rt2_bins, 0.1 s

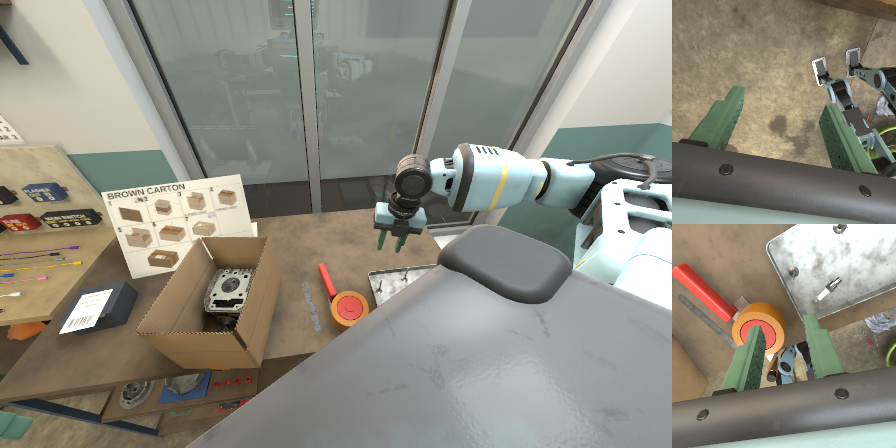R 343 -394 225, 5 6 -100, -66 -75 -8, 36. L 376 295 281, -1 -2 -100, -49 -87 2, 70. Base. Head -35 42. Camera 91 -48 662, 61 -43 -66, -57 -82 0

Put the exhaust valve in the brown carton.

0 127 127 106 125 132 113 171 128 128 128 128 128 128 94 128 128 128 128 128
